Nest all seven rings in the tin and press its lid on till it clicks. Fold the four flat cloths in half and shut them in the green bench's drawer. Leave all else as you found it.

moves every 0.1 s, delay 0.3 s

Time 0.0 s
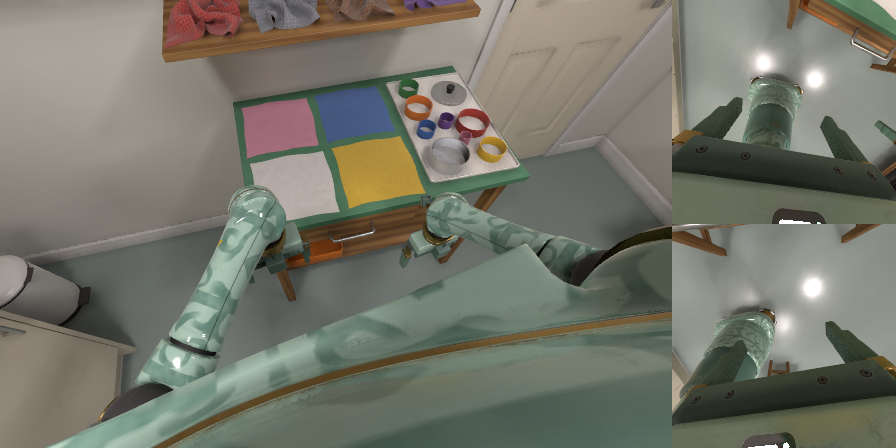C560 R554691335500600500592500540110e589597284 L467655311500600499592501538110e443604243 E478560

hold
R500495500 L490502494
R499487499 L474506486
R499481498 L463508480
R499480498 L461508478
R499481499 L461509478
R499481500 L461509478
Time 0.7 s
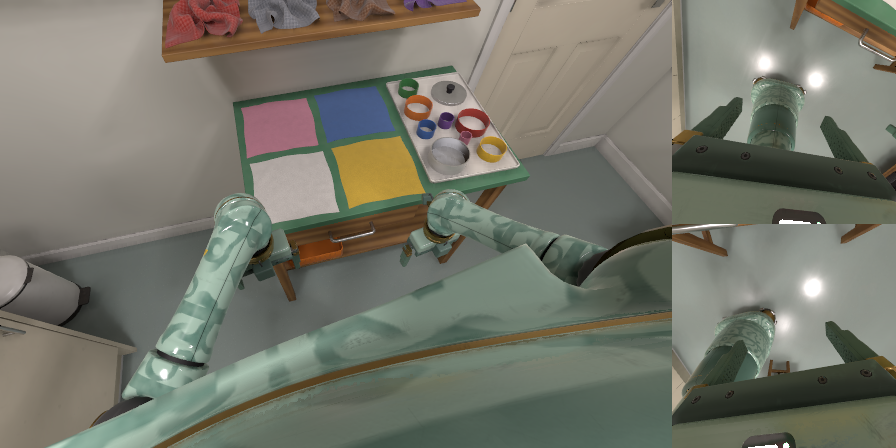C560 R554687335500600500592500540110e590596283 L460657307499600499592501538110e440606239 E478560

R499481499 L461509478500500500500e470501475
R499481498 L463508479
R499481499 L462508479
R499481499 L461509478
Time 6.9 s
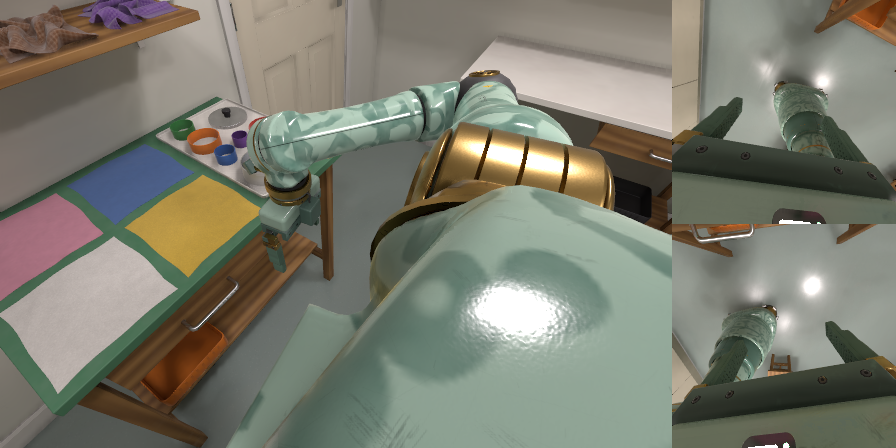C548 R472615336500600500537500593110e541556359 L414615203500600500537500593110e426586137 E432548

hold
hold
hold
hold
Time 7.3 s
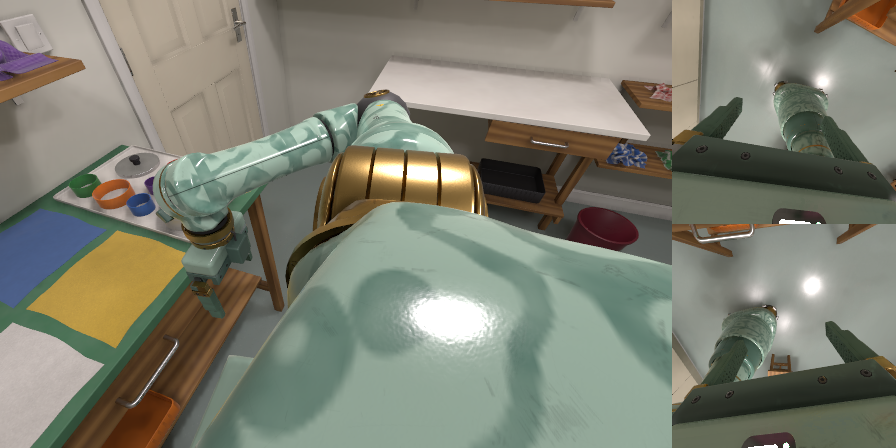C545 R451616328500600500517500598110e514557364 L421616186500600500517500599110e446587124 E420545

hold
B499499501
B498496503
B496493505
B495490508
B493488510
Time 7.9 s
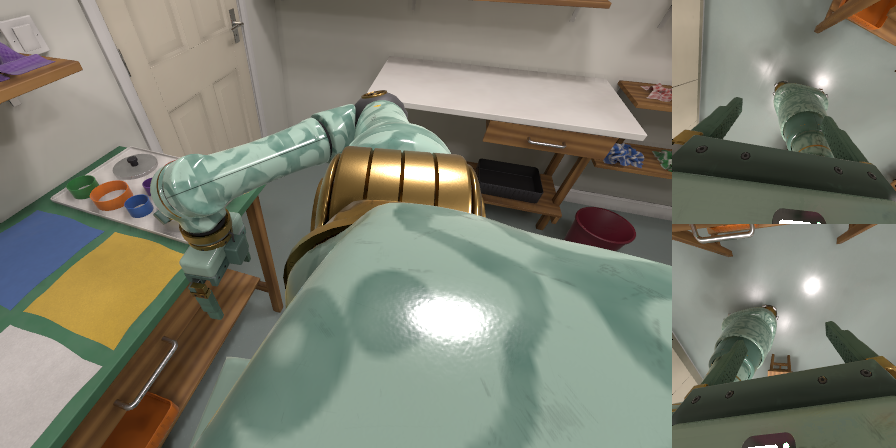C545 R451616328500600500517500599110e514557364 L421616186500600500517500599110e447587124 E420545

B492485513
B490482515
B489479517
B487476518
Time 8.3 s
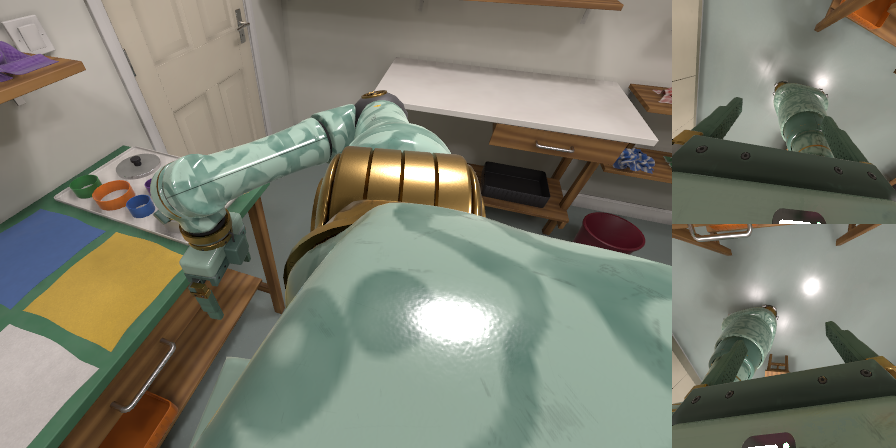C545 R451616328500600500517500599110e514557363 L421616186500600500517500599110e446587123 E420545

B486474520
B485471523
B484470525
B483468526
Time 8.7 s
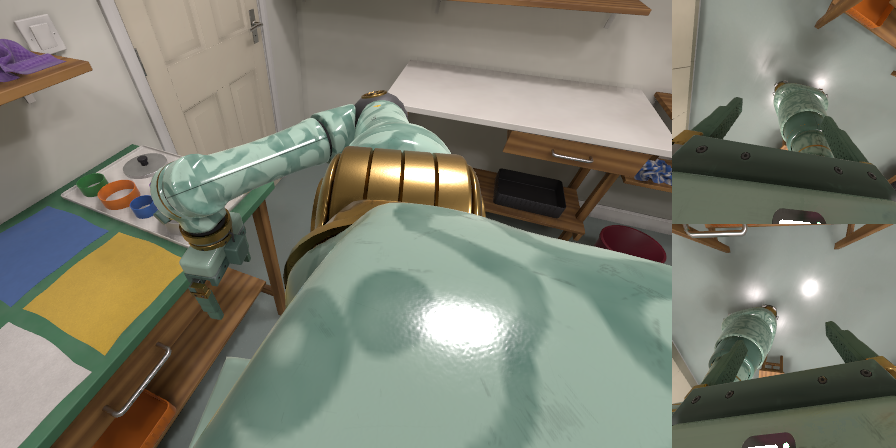C545 R451616328500600500517500599110e514557363 L421616186500600500517500599110e445587123 E420545

B482465527
B481464528
B480462530
B479460532
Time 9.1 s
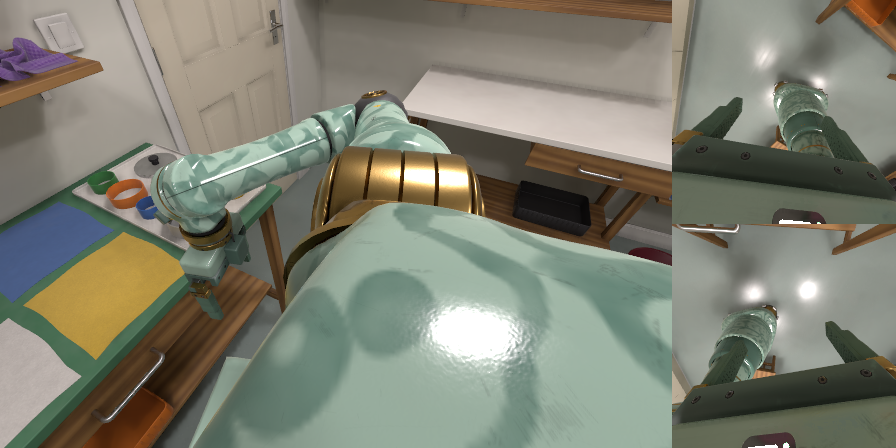C545 R451616328500600500517500599110e514557362 L421616186500600500517500599110e445587123 E420545

B479459533
B478458534
B478458533
B477456534
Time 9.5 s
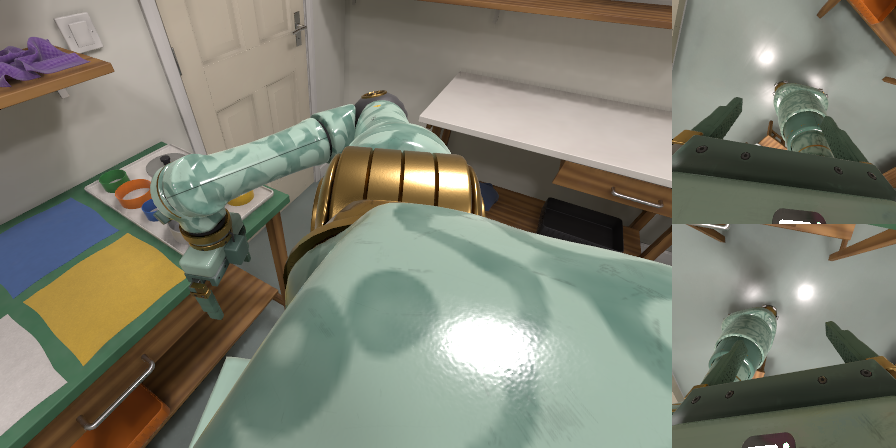C545 R451616328500600500517500599110e514557362 L421616186500600500517500599110e444587123 E420545

B477456535
B477455536
B477455535
B477456534
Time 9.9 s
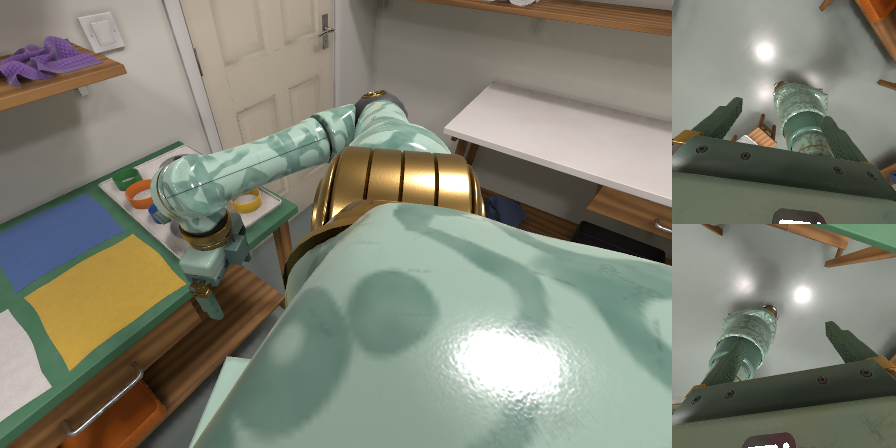C545 R451616328500600500517500599110e514557364 L421616186500600500517500599110e447587124 E420545

B477456535
B478457534
B478457534
B479459533
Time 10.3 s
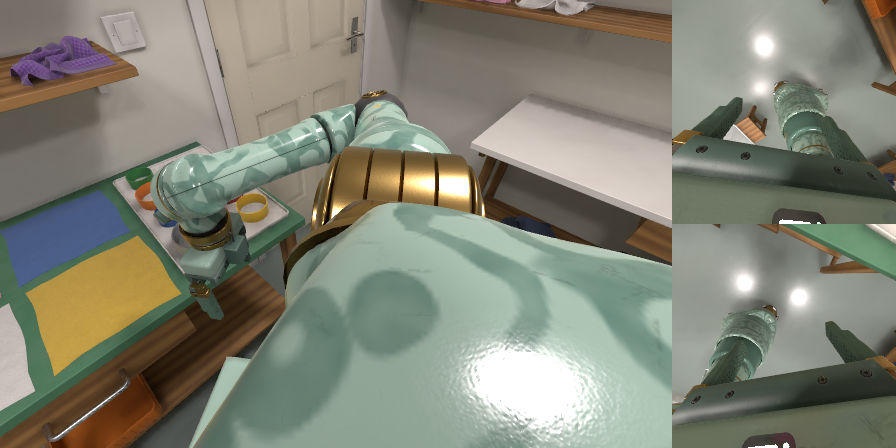C545 R451616328500600500517500599110e514557362 L421616186500600500517500599110e444587122 E420545

B479460532
B479460532
B480462530
B481464529
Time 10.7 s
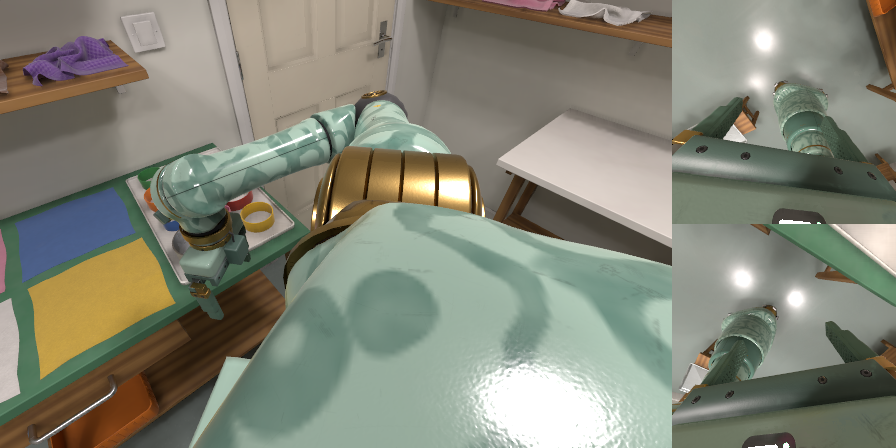C545 R451616328500600500517500599110e514557362 L421616186500600500517500599110e444587122 E420545

B482466527
B483467526
B484470524
B485472522
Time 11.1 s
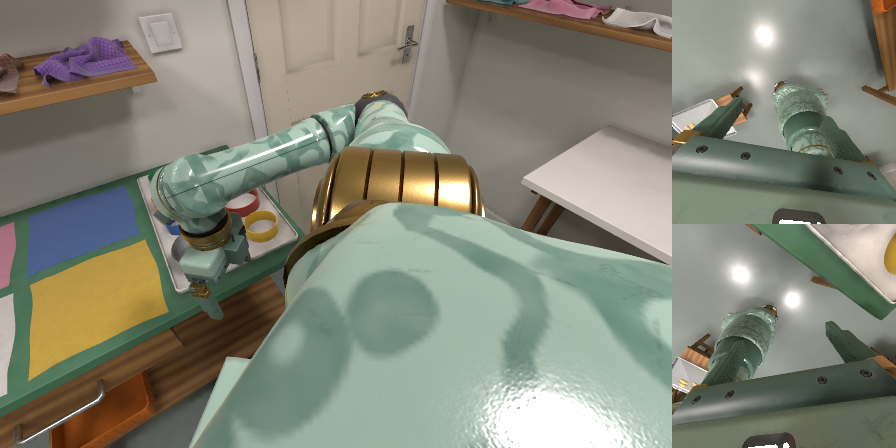C545 R450616328500600500517500599110e513557364 L421616186500600500517500599110e447587123 E420545

B486474521
B488477518
B489479517
B490482514
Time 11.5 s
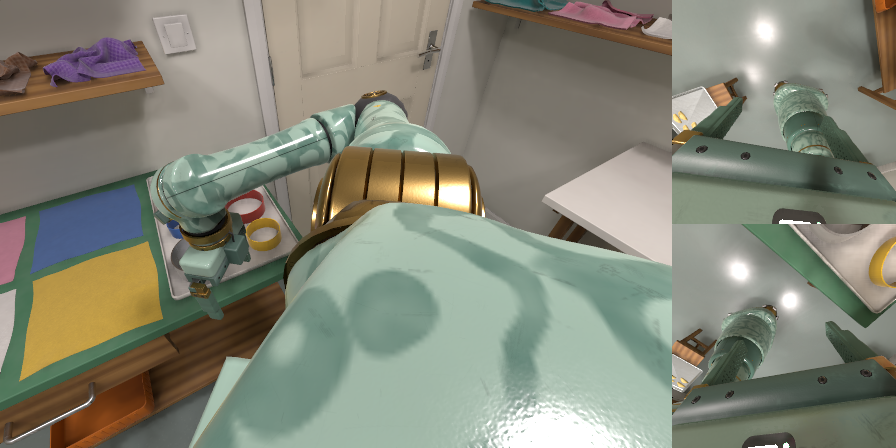C545 R450616328500600500517500599110e514557363 L421616186500600500517500599110e445587123 E420545

B492485512
B493488510
B495491508
B496494505
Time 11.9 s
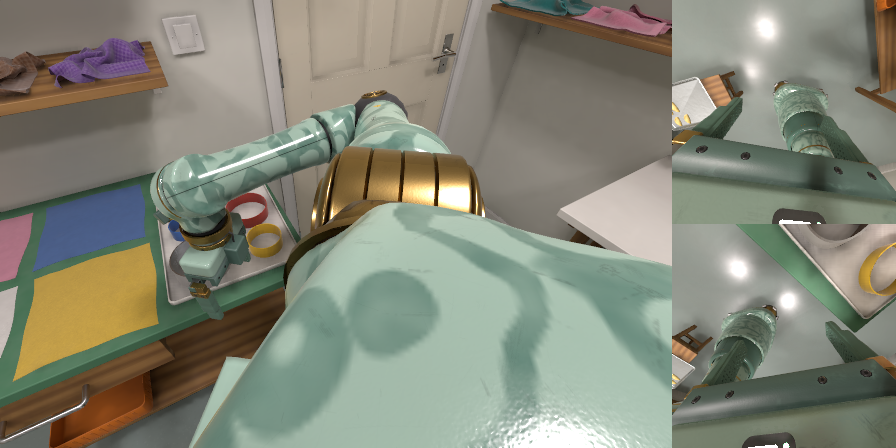C545 R451616328500600500517500599110e514557363 L421616186500600500517500599110e446587123 E420545

B498497503
hold
hold
hold
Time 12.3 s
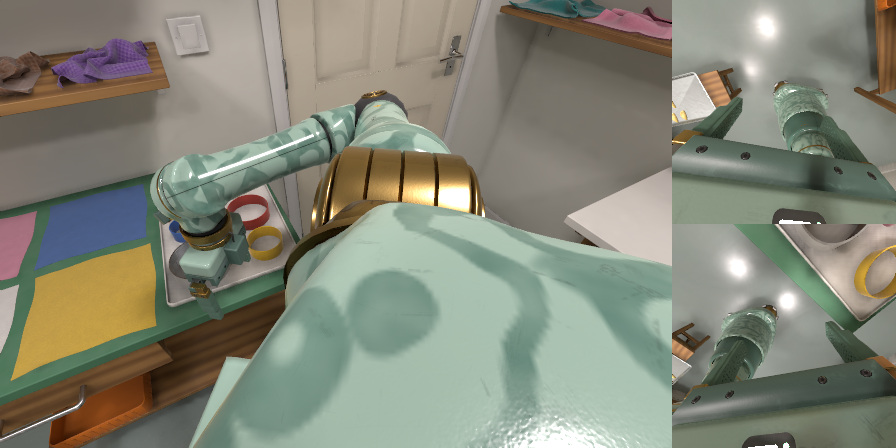C545 R451616328500600500517500599110e514557364 L421616186500600500517500599110e447587123 E420545

hold
hold
hold
B499498502
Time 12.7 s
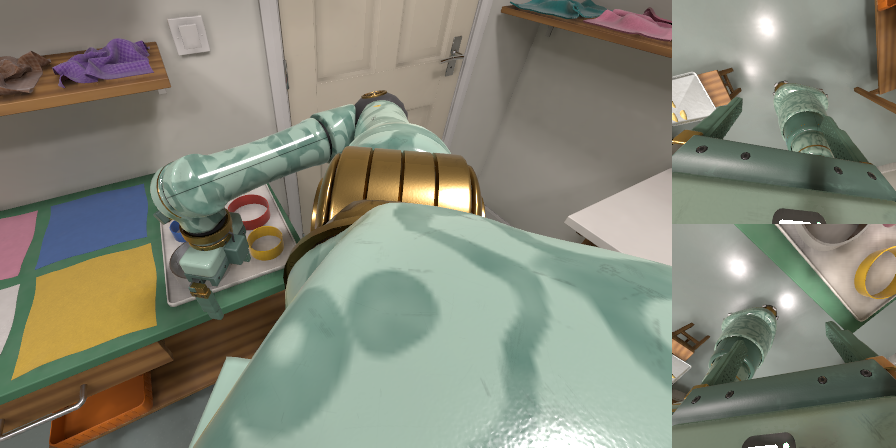C545 R451616328500600500517500599110e514557364 L421616186500600500517500599110e447587124 E420545

B497495504
B495492507
B494489509
B492486511
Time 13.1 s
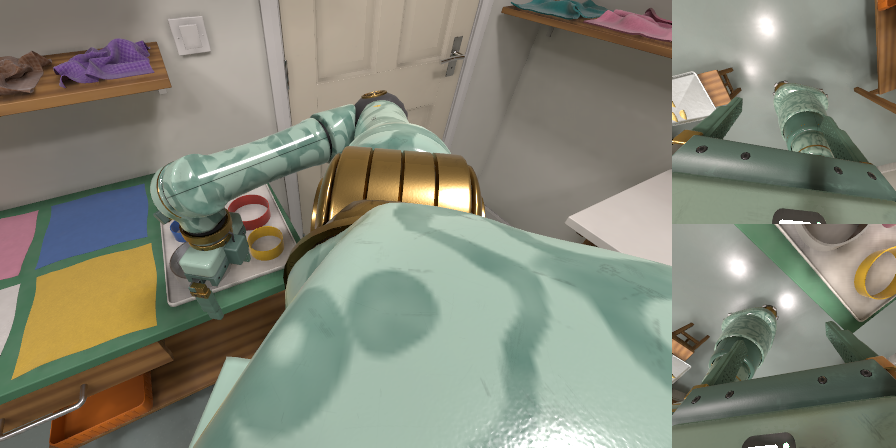C545 R451616328500600500517500599110e514557364 L421616186500600500517500599110e447587124 E420545

B491484513
B489481515
B488479517
B486475519
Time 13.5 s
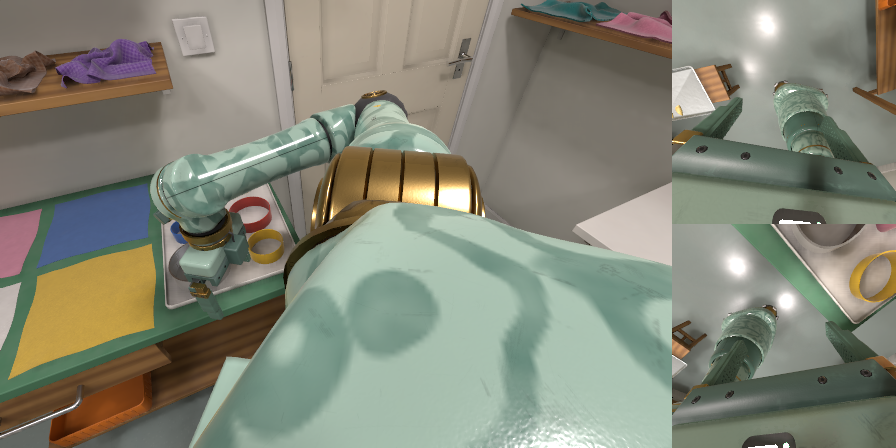C545 R451616328500600500517500599110e514557363 L421616186500600500517500599110e446587123 E420545

B485473521
B485472523
B484470524
B482467526
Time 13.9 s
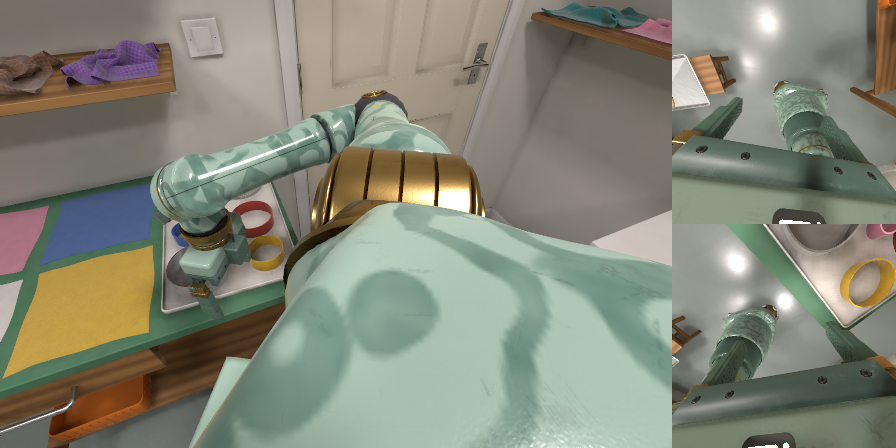C545 R451616328500600500517500599110e514557363 L421616186500600500517500599110e445587123 E420545

B480464528
B480463530
B479462530
B479461531
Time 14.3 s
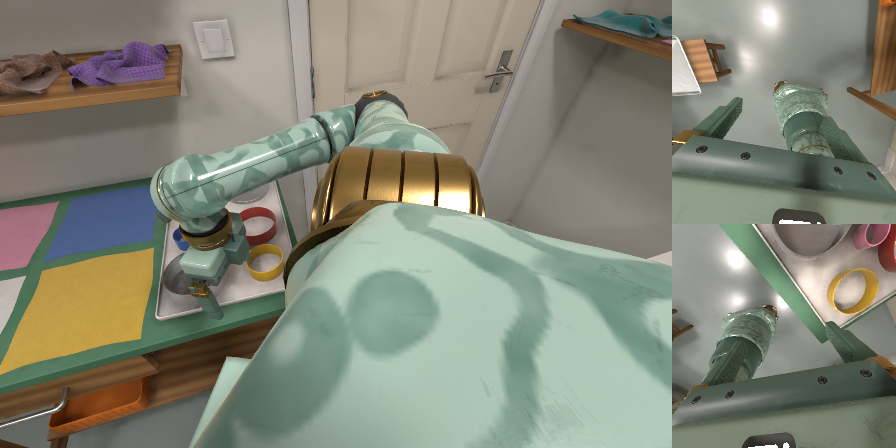C545 R451616328500600500517500599110e514557363 L421616186500600500517500599110e445587123 E420545

B478459532
B477458533
B477457534
B477456535
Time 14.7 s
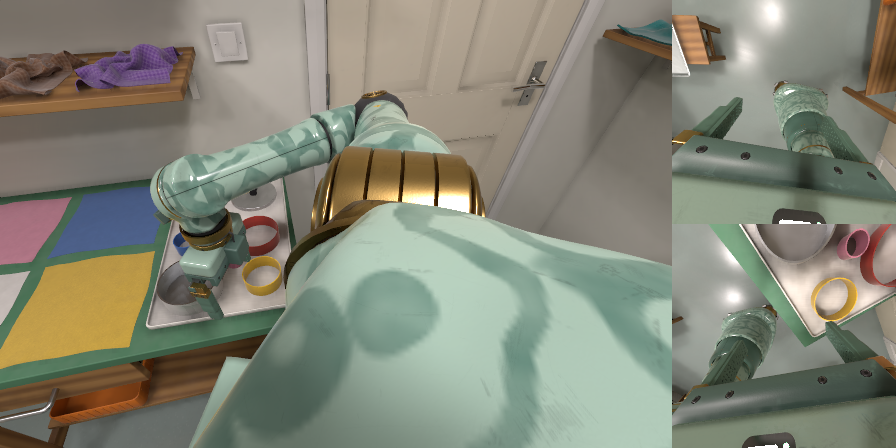C545 R451616328500600500517500599110e514557362 L421616186500600500517500599110e444587123 E420545

B477457534
B476457535
B476456535
B476456535
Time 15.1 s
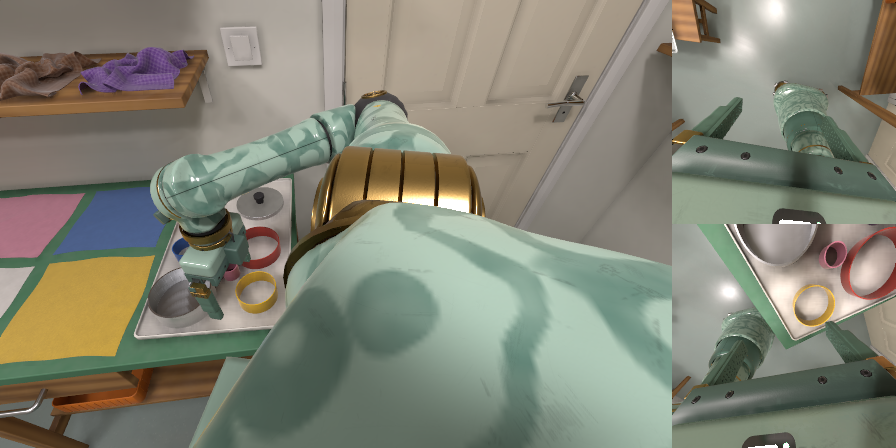C545 R451616328500600500517500599110e514557362 L421616186500600500517500599110e444587122 E420545

B476456534
B477457534
B478458534
B477458534
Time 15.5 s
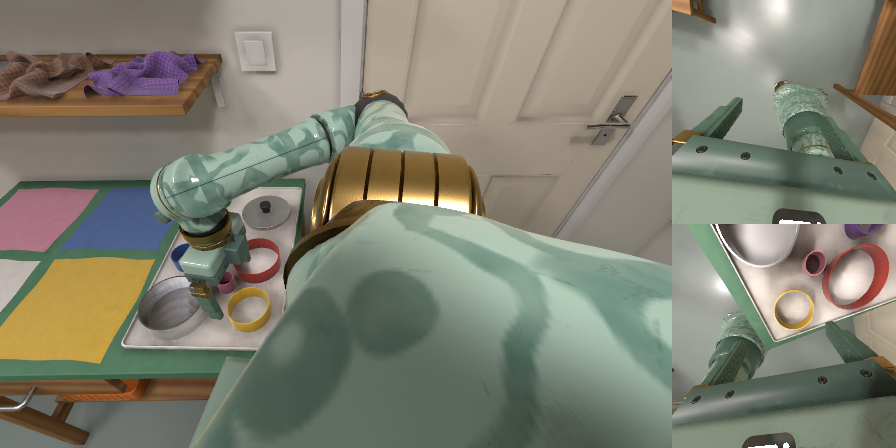C545 R450616328500600500517500599110e513557362 L421616186500600500517500599110e444587122 E420545

B478460532
B478460531
B479462530
B480463529
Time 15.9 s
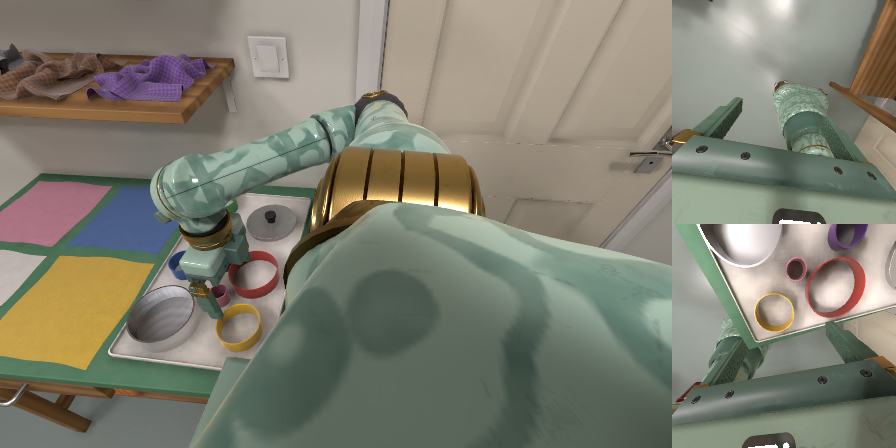C545 R451616328500600500517500599110e514557362 L421616186500600500517500599110e444587122 E420545

B481465528
B482467526
B483469525
B484471523
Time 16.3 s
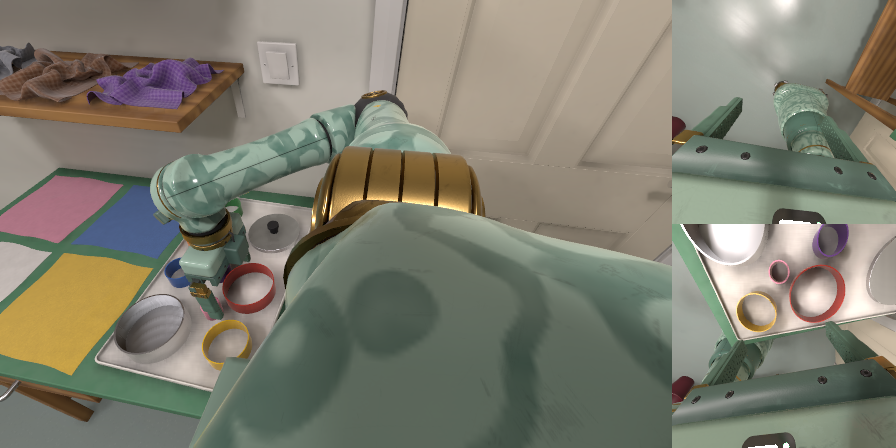C545 R451616328500600500517500599110e514557362 L421616186500600500517500599110e444587123 E420545

B485473521
B487476519
B488478517
B489481515
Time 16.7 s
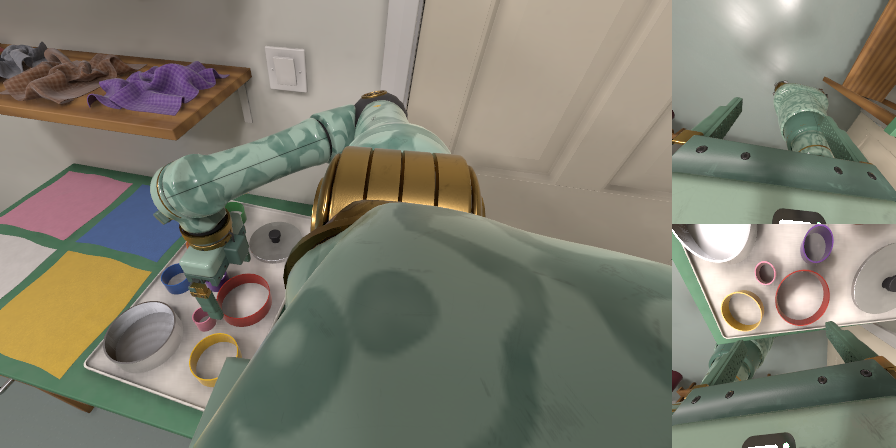C545 R451616328500600500517500599110e514557363 L421616186500600500517500599110e445587123 E420545

B491484513
B492487511
B494489509
B495492507
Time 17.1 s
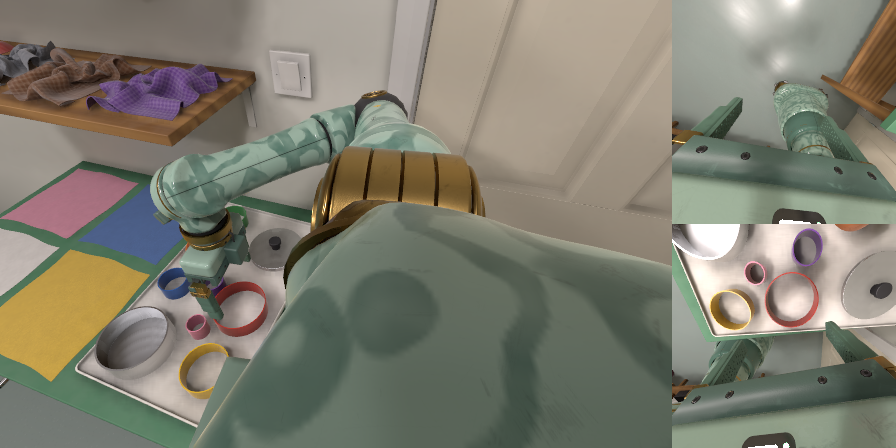C545 R451616328500600500517500599110e514557363 L421616186500600500517500599110e446587123 E420545

B497495504
B499497502
hold
hold
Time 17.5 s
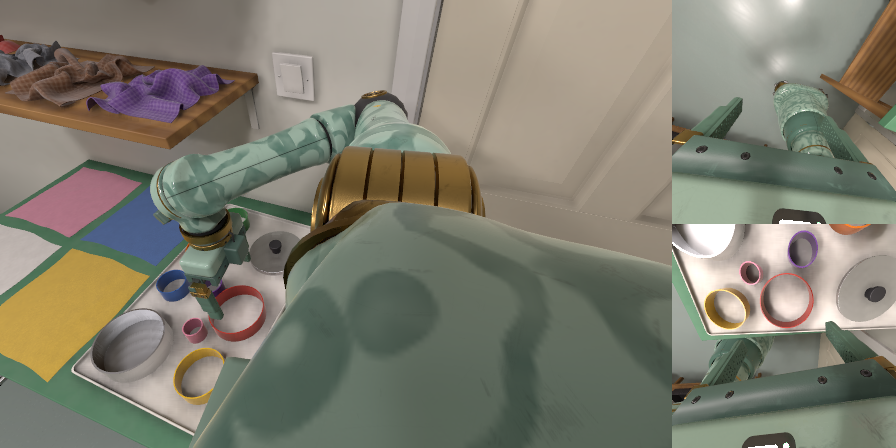C545 R451616328500600500517500599110e514557364 L421616186500600500517500599110e446587123 E420545

hold
hold
E505499
E525498
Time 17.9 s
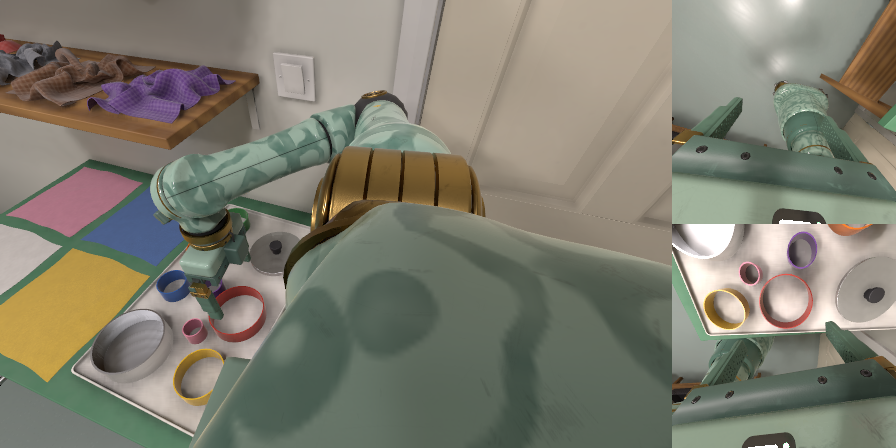C545 R451616328500600500517500599110e514557364 L421616186500600500517500599110e447587123 E420545

E556496
E590494
E616493
E628492
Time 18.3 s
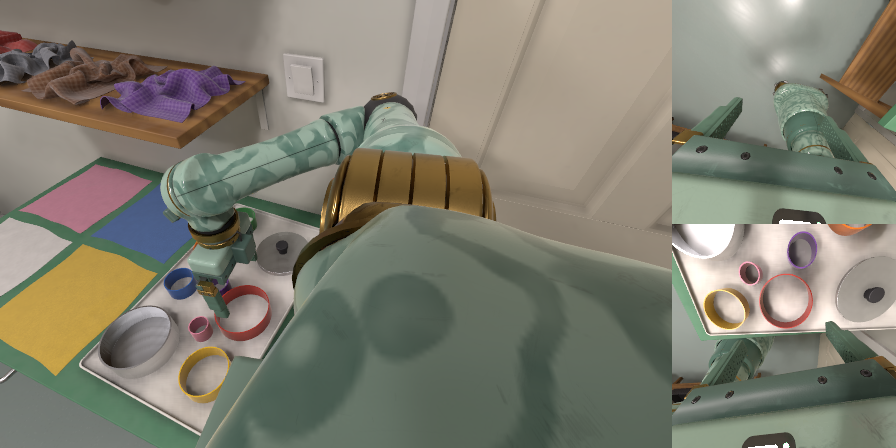C545 R456616330500600500522500598110e521557363 L419616190500600500522500598110e442587126 E423545

E622492
E600493
E565496
hold
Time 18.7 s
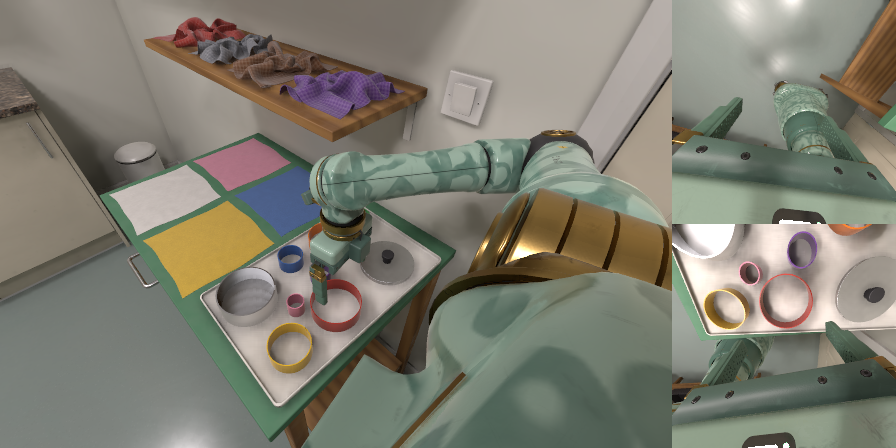C543 R507617338500600500564500576110e580558337 L410617230500600500564500577110e401587163 E450543

hold
hold
hold
hold
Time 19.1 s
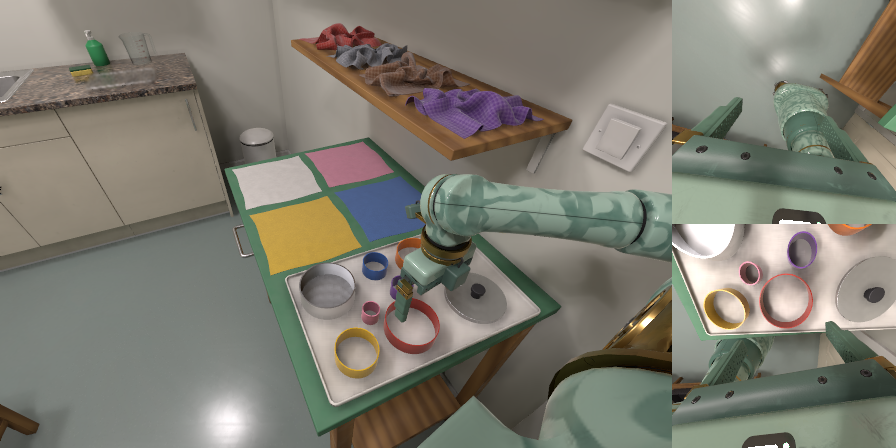C542 R537617331500600500583500556110e606558310 L414617254500600500583500556110e387588192 E466542

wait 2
R500504500e500492505 L501504500e485484501
R500512500e500489509 L501512500e470470503
R500519500e499496509 L499520500e469472504
R500524500e499505507 L499524500e477484505
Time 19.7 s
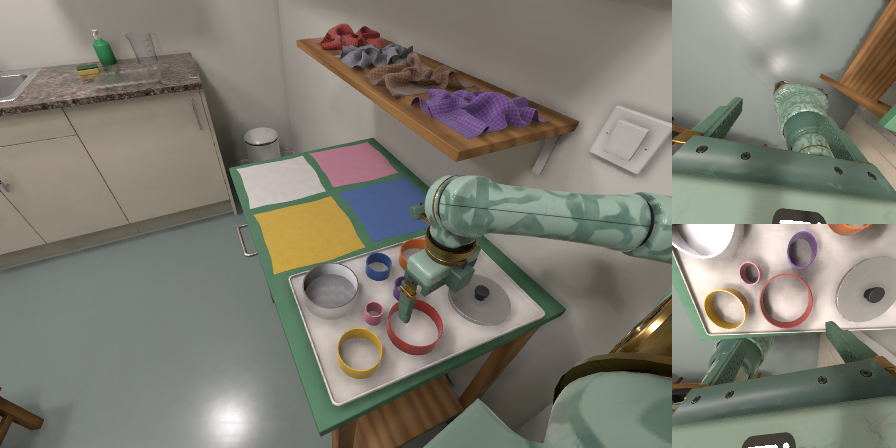C542 R538617330500600500584500555110e607558309 L414617255500600500584500555110e386588193 E467542

R500525500e499510506 L500524499500500499500e484494505
R501522499e499510505 L500521499e487499506
R501515499e499507504 L500516499e489500507
R500507499e500502503 L500507500e493496505
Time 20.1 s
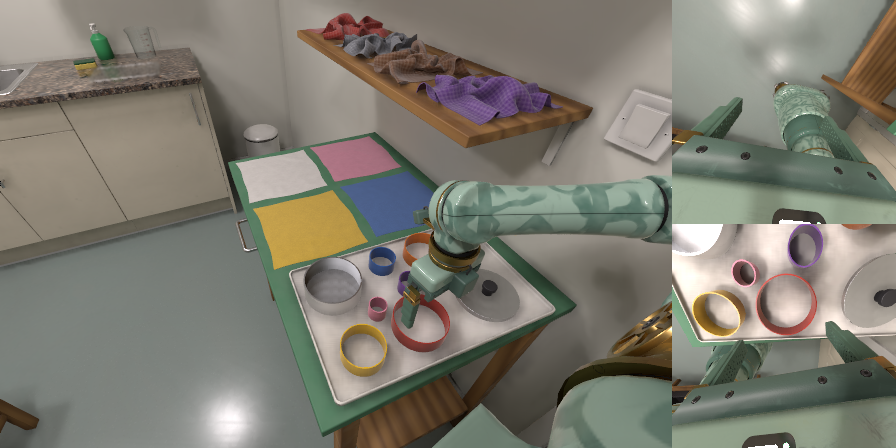C542 R540619328500600500584500555110e609549310 L416618253500600500583500555110e376570193 E467542

Le497494502
hold
hold
hold
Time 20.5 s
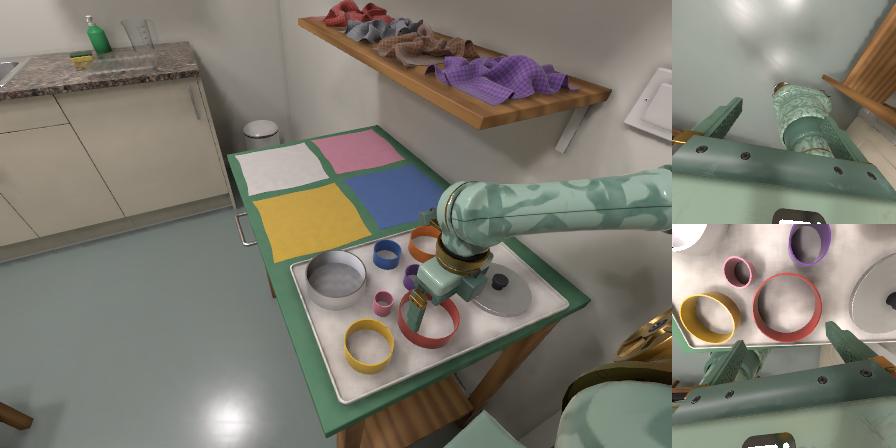C542 R541617326500600500584500555110e610545309 L417617251500600500583500555110e373562193 E467542

R499505506500500500460
R498509511500500500460
R498510510500500500469
R499509507
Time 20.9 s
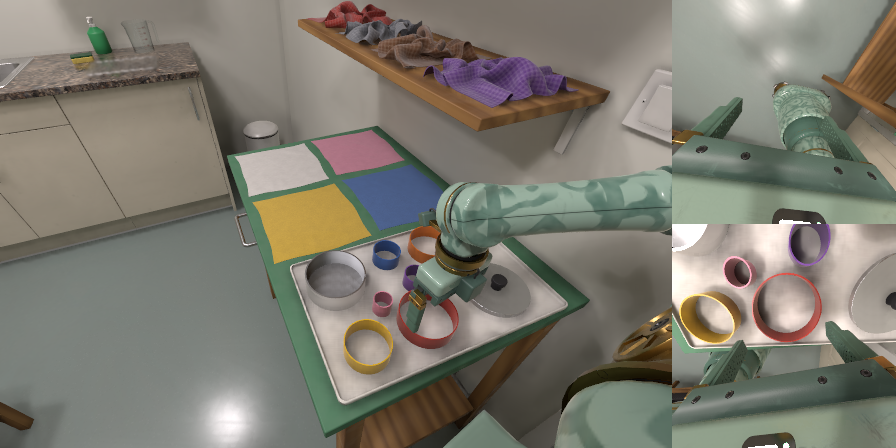C542 R541618326500600500584500555110e610545309 L417617251500600500583500555110e373562194 E467542

R499508506 L500500499
R499508505
R500510503
R500513501
